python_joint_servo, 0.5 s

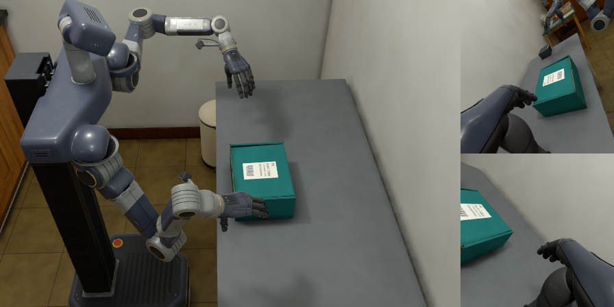R joints 28 42 8 112 42 -115 -27, 469 -300 1021, 23 11 -97, 88 39 25, 96, tips 15 -11 123, 21 105 124, 4 105 125, -12 105 122, -28 103 103. L joints 77 97 -88 85 -37 68 114, 475 287 1028, 9 -24 -97, -39 88 -26, 96, tips 15 11 123, 21 -104 125, 4 -105 125, -13 -106 122, -28 -104 102. Torso joints 531. Base. Camera 415 -1113 2044, 2 72 -69, 100 -3 0
right.servo_j([0.492, 0.734, 0.141, 1.960, 0.737, -2.015, -0.475])
right.gripper.move(0.096)
right.move_thumb(0.015, -0.011, 0.123)
right.move_index(0.021, 0.105, 0.124)
right.move_middle(0.004, 0.105, 0.125)
right.move_ring(-0.012, 0.105, 0.122)
right.move_little(-0.028, 0.103, 0.103)
left.servo_j([1.343, 1.692, -1.530, 1.479, -0.642, 1.181, 1.984])
left.gripper.move(0.096)
left.move_thumb(0.015, 0.011, 0.123)
left.move_index(0.021, -0.104, 0.125)
left.move_middle(0.004, -0.105, 0.125)
left.move_ring(-0.013, -0.106, 0.122)
left.move_little(-0.028, -0.104, 0.102)
torso.move(0.531)
base.move(0.000, 0.000, 0.000)

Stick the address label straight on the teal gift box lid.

right.servo_j([0.537, 0.745, 0.118, 1.926, 0.768, -2.005, -0.492])
right.move_thumb(0.015, -0.012, 0.123)
right.move_index(0.021, 0.106, 0.124)
right.move_middle(0.004, 0.106, 0.125)
right.move_ring(-0.012, 0.107, 0.122)
right.move_little(-0.028, 0.105, 0.102)
left.servo_j([1.351, 1.691, -1.529, 1.474, -0.640, 1.189, 1.981])
left.move_thumb(0.016, 0.012, 0.123)
left.move_index(0.021, -0.106, 0.125)
left.move_middle(0.004, -0.106, 0.125)
left.move_little(-0.029, -0.104, 0.102)
